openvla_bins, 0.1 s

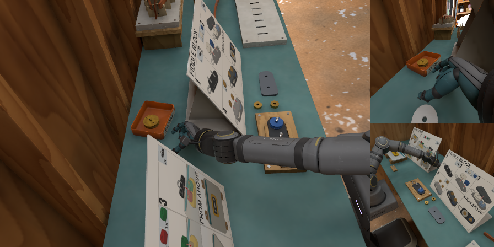R -34 51 844, -68 45 58, 5 -76 64, 41, tips 12 3 105, 13 76 105, 5 37 62. Base. Camera 724, -12 -64 -76

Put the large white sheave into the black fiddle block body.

132 133 124 126 113 116 140 128 128 128 128 128 128 128 128 128 128 128 128
